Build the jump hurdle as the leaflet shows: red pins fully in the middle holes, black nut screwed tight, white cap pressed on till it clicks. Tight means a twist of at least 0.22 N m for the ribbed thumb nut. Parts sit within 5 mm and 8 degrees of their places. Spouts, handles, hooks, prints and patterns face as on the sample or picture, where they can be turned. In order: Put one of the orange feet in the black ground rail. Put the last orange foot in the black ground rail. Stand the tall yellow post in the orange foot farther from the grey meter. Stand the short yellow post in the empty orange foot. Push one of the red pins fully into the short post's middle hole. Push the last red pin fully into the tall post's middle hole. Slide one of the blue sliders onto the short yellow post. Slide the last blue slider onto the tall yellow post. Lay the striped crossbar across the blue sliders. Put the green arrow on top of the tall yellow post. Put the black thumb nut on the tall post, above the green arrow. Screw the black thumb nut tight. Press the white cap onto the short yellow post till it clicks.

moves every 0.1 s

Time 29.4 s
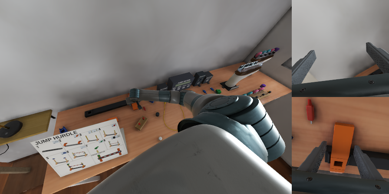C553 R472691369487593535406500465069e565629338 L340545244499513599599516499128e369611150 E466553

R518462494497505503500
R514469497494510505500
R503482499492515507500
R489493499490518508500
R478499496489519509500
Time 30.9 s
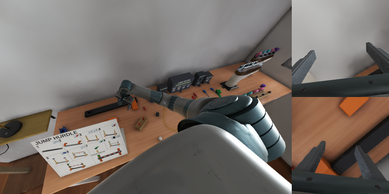C553 R451679352477597505414477546075e548636332 L340545244499513599599516499128e369611150 E466553

R478492474487520503500
R478493474486520503500e479503496
R478493474486520502500e480501497
R478494474486519501500e480502495
R478494473486519501500
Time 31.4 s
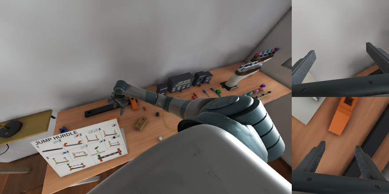C553 R442676341474596493432487572075e540637331 L340545244499513599599516499128e369611150 E466553

R476495472486519501500e477505491
R472498468487518500500e476503492
R470502466489515500500
R475509472493510500500
R484514482
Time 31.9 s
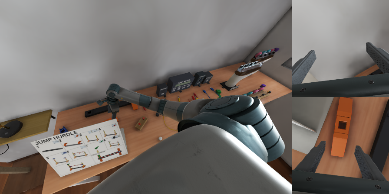C553 R430678329471594484449499586075e531640327 L340545244499513599599516499128e369611150 E466553

R493512491
hold
hold
hold
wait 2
R501499500e502491514
